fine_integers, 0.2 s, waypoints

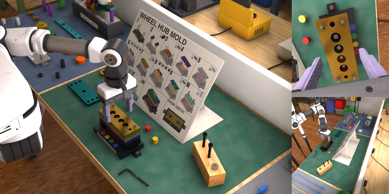R 579 74 992, 0 -1 -100, -100 1 0, 71. Base. Camera 56 -748 1861, 47 61 -64, 79 -61 0
57943,7429,99233,22115,-22274,75,7094,0,0,0

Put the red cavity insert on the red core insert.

60184,6718,102033,22096,-22264,-46,3594,0,-22,-3
